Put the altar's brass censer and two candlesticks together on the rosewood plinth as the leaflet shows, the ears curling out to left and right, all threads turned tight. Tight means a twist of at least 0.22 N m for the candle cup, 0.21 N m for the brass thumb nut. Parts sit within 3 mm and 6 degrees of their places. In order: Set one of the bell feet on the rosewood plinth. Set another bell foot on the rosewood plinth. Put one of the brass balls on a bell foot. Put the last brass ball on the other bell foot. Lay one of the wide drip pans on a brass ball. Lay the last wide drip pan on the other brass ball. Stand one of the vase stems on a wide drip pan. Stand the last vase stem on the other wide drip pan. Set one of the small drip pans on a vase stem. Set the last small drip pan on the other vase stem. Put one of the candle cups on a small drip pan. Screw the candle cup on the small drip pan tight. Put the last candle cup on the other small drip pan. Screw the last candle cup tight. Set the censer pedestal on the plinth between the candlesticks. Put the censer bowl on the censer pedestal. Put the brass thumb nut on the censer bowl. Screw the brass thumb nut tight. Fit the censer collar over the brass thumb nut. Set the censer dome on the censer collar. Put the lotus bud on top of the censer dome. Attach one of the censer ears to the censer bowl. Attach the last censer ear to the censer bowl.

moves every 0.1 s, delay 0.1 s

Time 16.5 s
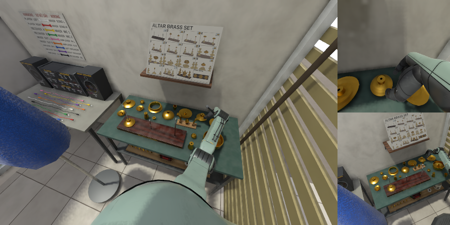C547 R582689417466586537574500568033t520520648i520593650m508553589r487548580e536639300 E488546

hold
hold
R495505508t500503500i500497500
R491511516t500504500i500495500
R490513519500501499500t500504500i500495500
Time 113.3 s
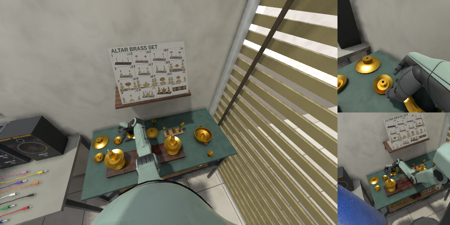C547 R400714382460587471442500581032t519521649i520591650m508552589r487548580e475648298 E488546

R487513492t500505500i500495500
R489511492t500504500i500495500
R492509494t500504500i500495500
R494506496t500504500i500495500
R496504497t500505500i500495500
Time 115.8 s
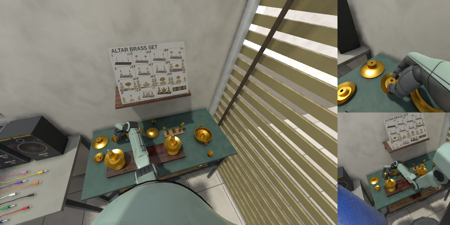C547 R396706375456587476451499587009t520536648i521575650m508553576r487550569e475655288 E488546

R505462484499508500500
R504458481499509500500
R504456479499510500500
R504454476500511500500
R504453473500512500500
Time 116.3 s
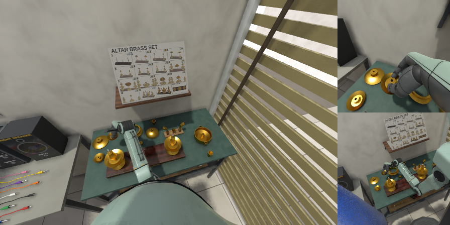C547 R399683366452586485469499595009t520536648i521575650m508554576r487552567e478661275 E488546

R504455470499513500500
R505457468499513499500
R506459464499514499500
R508463461499515500500
R512471457499516500500
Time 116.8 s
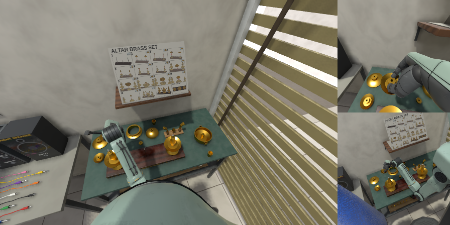C547 R402659348450586499496499600009t520536648i521575650m508554576r487552567e477664265 E488546

R515480455499516499500
R517496460499514499500
R516509469499511499500
R510513482499508499500
R504511493499504499500
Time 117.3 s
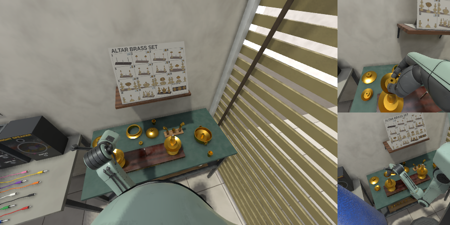C547 R411654329451586512522499597009t520536648i521575650m508554576r487552567e481668253 E488546

R500507499499501500500
R500502500499500500500
hold
hold
hold
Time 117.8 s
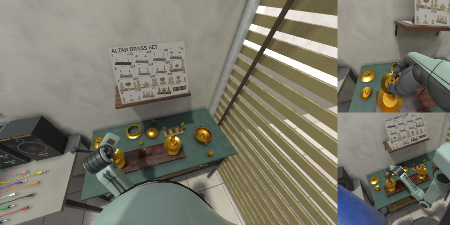C547 R411657328451586513525500597009t520536648i521575650m508554576r487552567e483668250 E488546

hold
R499501500
R500503499
R501505499
R501505499
R500505499
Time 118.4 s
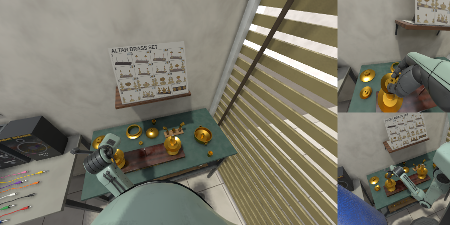C547 R411658327451587512525500597009t520536648i521575650m508554576r487552567e484669249 E488546

R500505500
R500505500
R500505500
R500504499
R500503499
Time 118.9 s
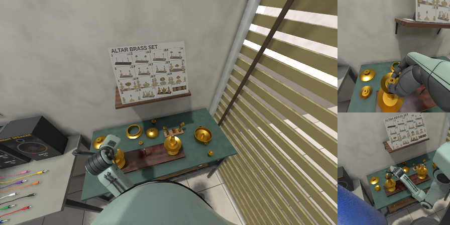C547 R411660327451586513525500597009t520536648i521575650m508554576r487552567e486669248 E488546

hold
R500500499
hold
hold
R500501499
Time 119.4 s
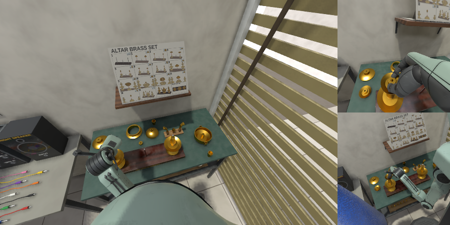C547 R411661327451587513525500597009t519536648i521575650m508554576r487552567e486669247 E488546

R500505499
R500510499
R500513499
R500513499
R499510499
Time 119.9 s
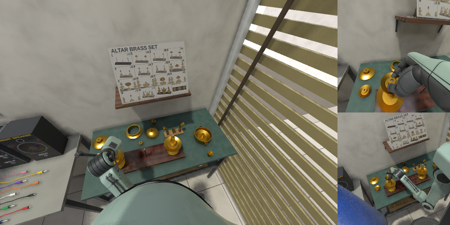C547 R411665327451587513525500597009t519537648i521575650m508554576r487552567e488669246 E488546

R500506499
hold
R500501499
hold
Rt502514497
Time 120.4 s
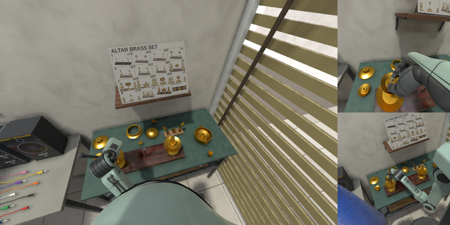C547 R411668327451586513525500597009t519537648i521575650m508554576r487552567e490669244 E488546

Rt502511497i502487496
R500501499t501504499i501496499
Rt500500499i500501500
Rt500499500
Rt500499500
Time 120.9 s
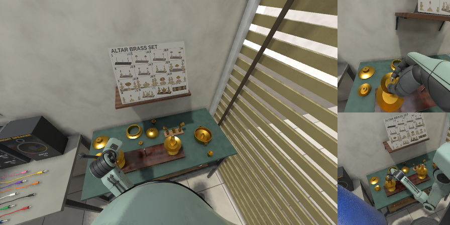C547 R411668327451587512525500597010t520536648i521577650m508554576r487552567e490669244 E488546

Rt500499500i500500499
R501499499t500497500i500502500
R506495498t500493500i499507499m500499504r500499503
R513490496t500490501i498512500m500499507r500499506
R519485495500501500500t500491501m500500507r500499506
R520482495500502500500i499504500m500500507r500499507
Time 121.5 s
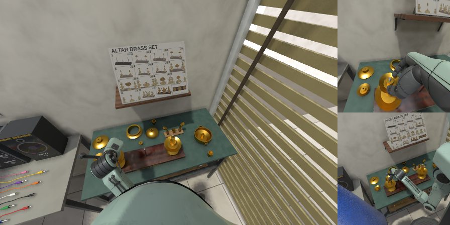C547 R414666326451587512525500597021t519529648i520585650m508553579r487551570e491670244 E488546

R508481498500504500500t500498500m500500507r500499506
R490483501500507500500r500498505
R470488505500509499500r500499503
R457495508500510499500
R450502509500511500500
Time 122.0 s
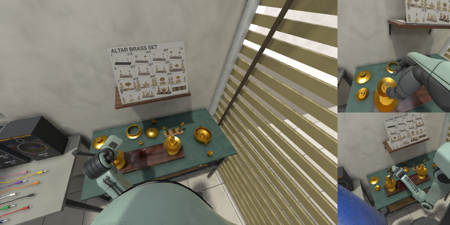C547 R413657326453586518535500594028t519524649i519589650m508553589r487548579e483669248 E488546

R449508509500511500500
R451513509500511500500
R453518508500511500500
R456524507500511500500
R460529506500511501500
